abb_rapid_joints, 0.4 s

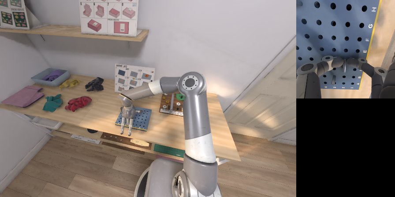R joints -5 53 61 103 -72 69 -112, 419 406 28, -1 0 -100, -100 -1 1, 9, tips 0 -18 158, 30 125 157, 0 14 160, -30 125 157. Torso joints 647. Base. Camera 18 174 757, 67 15 -72, 21 -98 0
MoveAbsJ [-4.6,53.0,60.5,103.5,-72.5,68.6,-112.1], vmax, fine, tool0;
g_MoveTo 9.3;
Set_thumb [0.0,-18.3,158.1];
Set_index [30.3,124.7,157.0];
Set_middle [0.0,14.3,160.2];
Set_ring [-30.3,124.9,156.8];
Set_torso [647.3];
Set_base [0.0,0.0,0.0];

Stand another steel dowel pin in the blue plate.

g_MoveTo 0.0;
Set_thumb [0.0,-14.9,157.7];
Set_index [30.3,124.8,157.3];
Set_middle [0.0,7.8,160.2];
Set_ring [-30.3,124.6,157.4];
